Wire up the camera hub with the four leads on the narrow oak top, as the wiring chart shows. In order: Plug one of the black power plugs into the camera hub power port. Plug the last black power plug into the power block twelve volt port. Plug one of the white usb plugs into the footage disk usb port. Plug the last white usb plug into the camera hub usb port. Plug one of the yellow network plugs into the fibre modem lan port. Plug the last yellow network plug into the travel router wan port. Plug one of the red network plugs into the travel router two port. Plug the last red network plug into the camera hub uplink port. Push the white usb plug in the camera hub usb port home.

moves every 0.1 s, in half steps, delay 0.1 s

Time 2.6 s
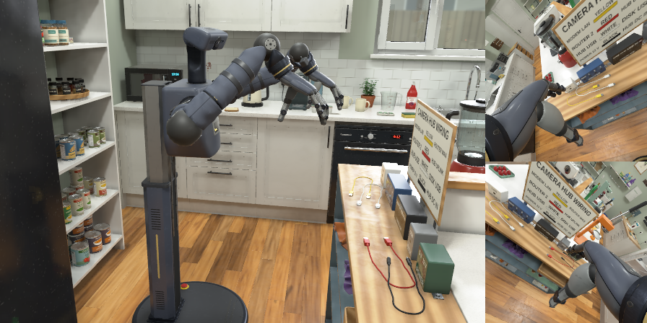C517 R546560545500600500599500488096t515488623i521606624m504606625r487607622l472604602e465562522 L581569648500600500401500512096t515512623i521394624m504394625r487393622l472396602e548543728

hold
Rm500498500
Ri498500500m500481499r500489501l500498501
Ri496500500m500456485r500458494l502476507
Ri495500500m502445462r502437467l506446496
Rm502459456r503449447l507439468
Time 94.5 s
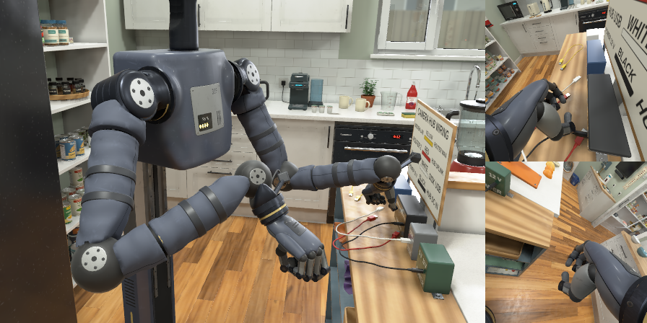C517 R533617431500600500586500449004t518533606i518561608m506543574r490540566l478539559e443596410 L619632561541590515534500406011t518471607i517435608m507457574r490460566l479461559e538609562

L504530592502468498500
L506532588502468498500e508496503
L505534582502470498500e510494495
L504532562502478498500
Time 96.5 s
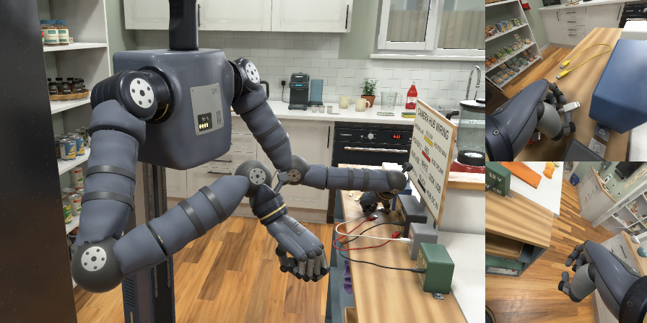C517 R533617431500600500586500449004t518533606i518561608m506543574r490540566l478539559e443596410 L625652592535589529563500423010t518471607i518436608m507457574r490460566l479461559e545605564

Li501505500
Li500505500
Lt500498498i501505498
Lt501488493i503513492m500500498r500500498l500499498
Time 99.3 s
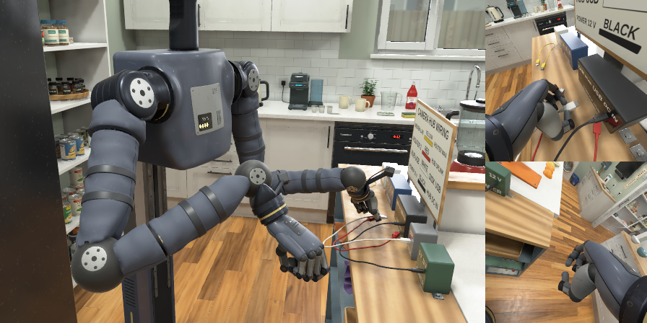C517 R533617431500600500586500449004t518533606i518561608m506543574r490540566l478539559e443596410 L613643557545589492482500402005t518467607i518441608m507454562r490457555l478458550e516616572

L500500500
hold
hold
L504500500
L518498497502502500500
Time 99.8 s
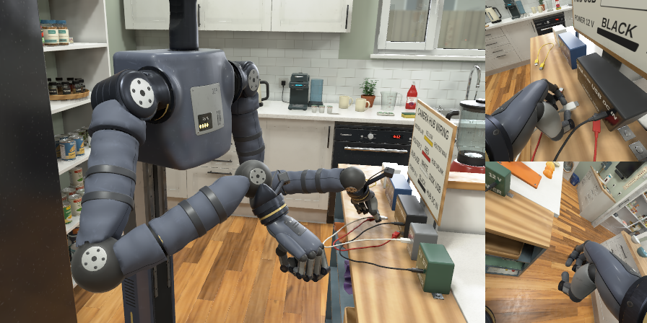C517 R533617431500600500586500449004t518533606i518561608m506543574r490540566l478539559e443596410 L614643556545589492482500402005t518467607i518441608m507454562r490457555l478458550e516616572

L532496494506502500500
L536496494506502500500
L532498494504502500500e530492498
L518498497t501487493i503514492
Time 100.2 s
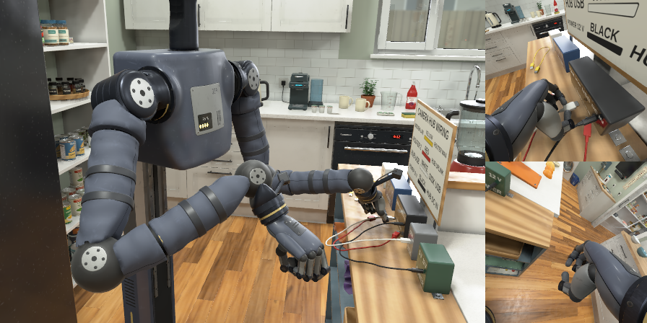C517 R533617431500600500586500449004t518533606i518561608m506543574r490540566l478539559e443596410 L621642555545589494480504402005t518467607i518441608m507454562r490457555l478458550e523614571

L506498500
hold
hold
L506500498
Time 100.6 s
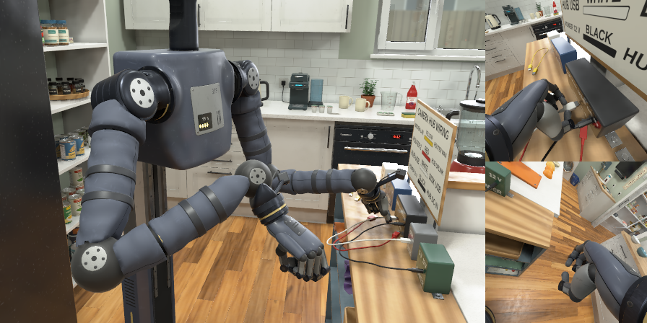C517 R533617431500600500586500449004t518533606i518561608m506543574r490540566l478539559e443596410 L621642555545589494480504402005t518467607i518441608m507454562r490457555l478458550e524614571

L510500497
L512500497
L510500497
L508500497502498500500
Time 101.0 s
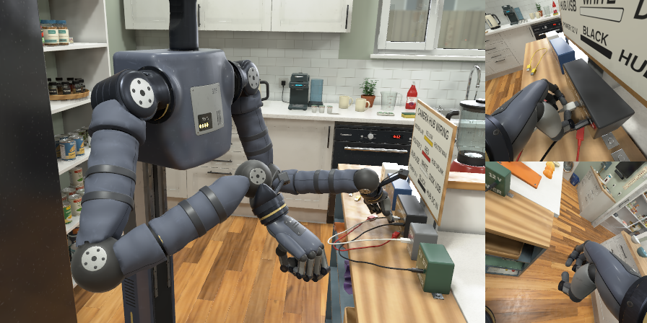C517 R533617431500600500586500449004t518533606i518561608m506543574r490540566l478539559e443596410 L623642555545589494480504402005t518467607i518441609m507454562r490457555l478458550e525613570

L510500497t501484491i503516490m500500501
L508502497500500498500t502481489i504519488
Lt502479487i504521486
Lt503477486i504523484
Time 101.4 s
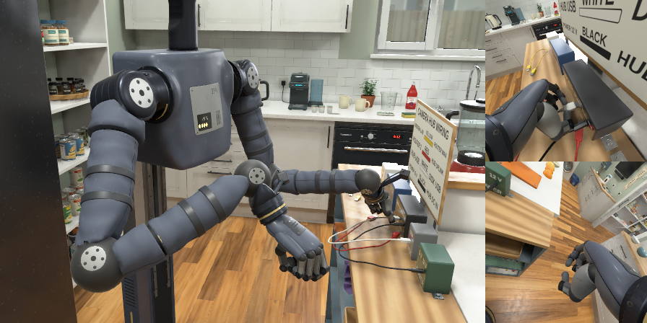C517 R533617431500600500586500449004t518533606i518561608m506543574r490540566l478539559e443596410 L624642555546589495481504402004t518467606i518441609m507454563r490457555l478458550e526613569

Lt504475483i506525481
Lt504474482i506526480
hold
hold
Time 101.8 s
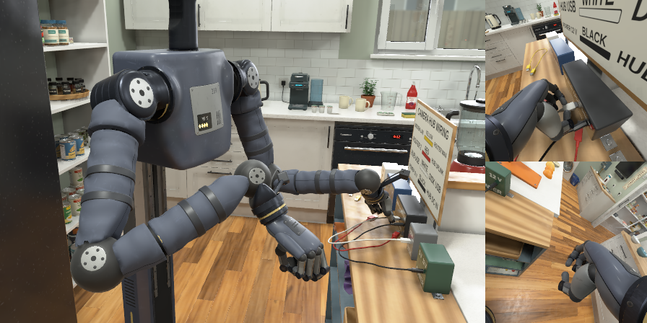C517 R533617431500600500586500449004t518533606i518561608m506543574r490540566l478539559e443596410 L624642555546589495481504402004t518467606i518441609m507454563r490457555l478458550e526613569

hold
L506500498496500502500
L508500497494500502500
L512500497492500501500
L514500495490500501500
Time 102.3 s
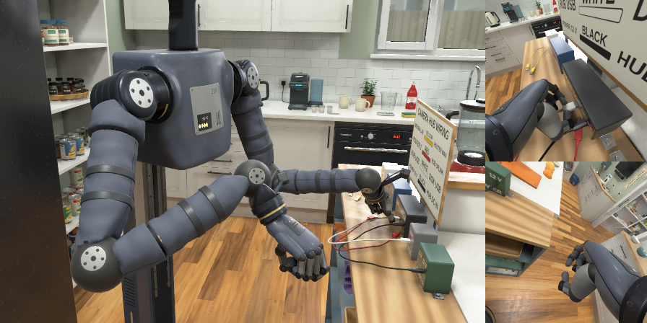C517 R533617431500600500586500449004t518533606i518561608m506543574r490540566l478539559e443596410 L624642555545589492481500402004t517467607i518440609m507454563r490457555l478458550e526613569

L516500495
L518498493
L520498493
L522500493
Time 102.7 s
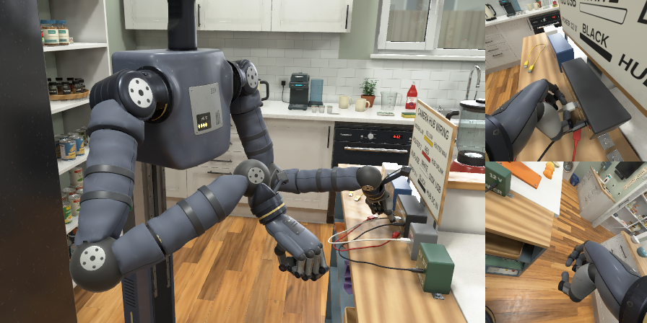C517 R533617431500600500586500449004t518533606i518561608m506543574r490540566l478539559e443596410 L625642554544589489481497402004t516466606i518440609m507454563r490457555l478458550e527613568

L522500493
L521500491
L519500491
hold
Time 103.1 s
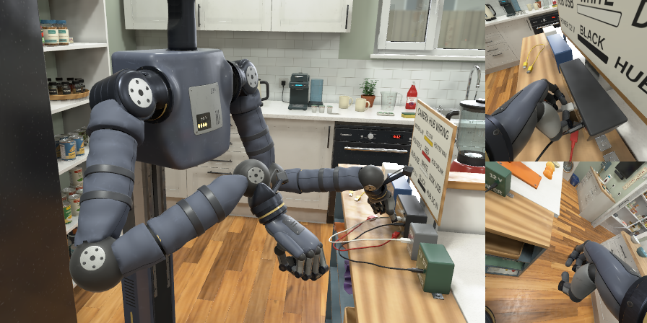C517 R533616431500600500586500449004t518533606i518561608m506543574r490540566l478539559e443596410 L626642554544589489482497402004t515466606i518440609m507454563r490457555l478458550e528613568

hold
L504500494
L494500496
L494502496
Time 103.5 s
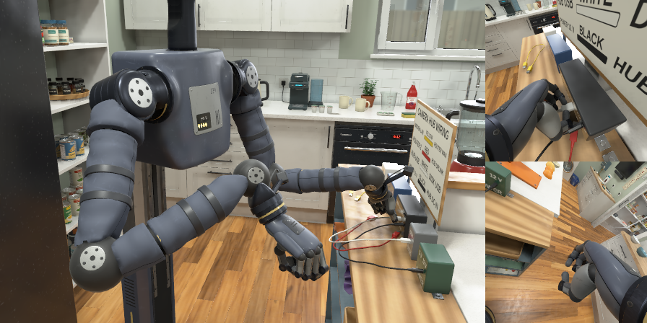C517 R533617431500600500586500449004t518533606i518561608m506543574r490540566l478539559e443596410 L626642554545589489481497402004t516466606i518440609m507454563r490457555l478458550e527613568

hold
L496500496
hold
Lt503480487i505522485
